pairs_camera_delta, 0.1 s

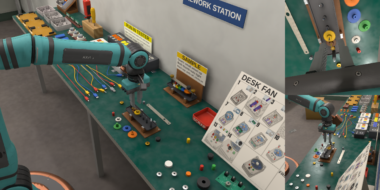R -28 30 1190, -1 80 60, -82 33 -46, 23. Camera 1639, 0 -80 -60

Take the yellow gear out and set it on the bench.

position x=+7 y=+24 z=+23 rotation rx=+0.0 ry=+0.3 rz=-0.4
